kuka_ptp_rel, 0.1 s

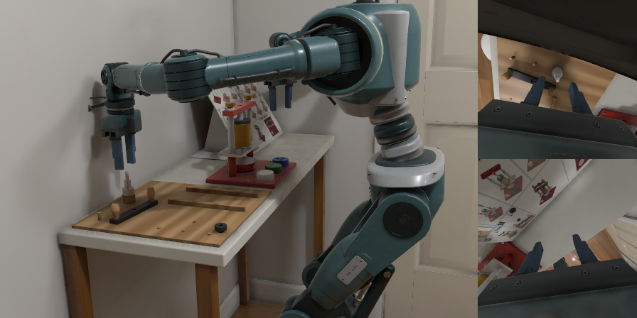R joints 107 85 -110 122 -90 87 -114, 348 -370 152, 0 0 -100, -48 -88 0, 59. L joints 83 40 -87 75 -95 87 -143, 555 261 114, 0 0 -100, 4 -100 0, 46. Torso joints 354. Base. Camera -170 1353 455, 35 -90 -26, -93 -36 -3

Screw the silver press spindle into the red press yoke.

L: PTP_REL {A1 -1.16, A2 -0.36, A3 -0.34, A4 -0.57, A5 -0.57, A6 -1.30, A7 -0.12}
